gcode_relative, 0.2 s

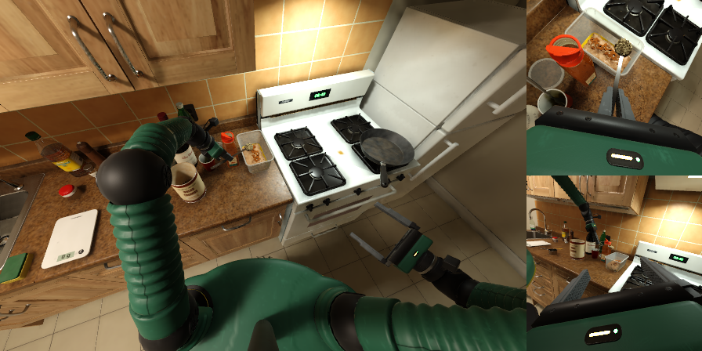R 302 -315 1179, 72 69 -7, 66 -64 40, 110. L 612 163 1109, 31 -36 -88, -75 -66 1, 10. Base. Camera 104 0 1704, 57 1 -82, 2 -100 0

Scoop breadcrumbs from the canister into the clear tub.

T2 G91 G1 X22.9 Y-29.4 Z-12.6 A0.8 B-0.1 C1.2 S0.0
